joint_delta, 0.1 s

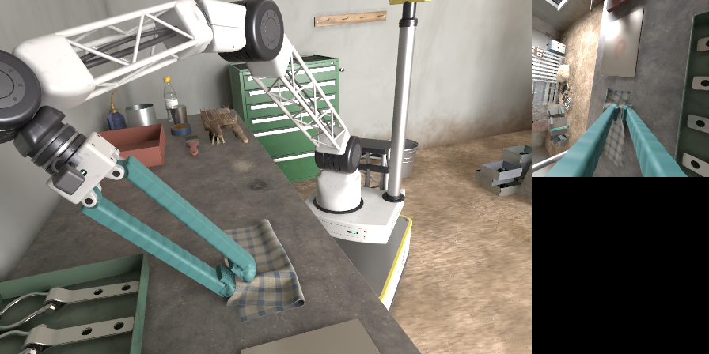R joints 2 44 56 24 108 -47, 920 126 839, -43 41 -80, 58 -55 -60, 12. Torso joints 111. Camera 1267 435 1220, -76 -50 -41, -51 85 -8

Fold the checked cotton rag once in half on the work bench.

R494512478506508511500
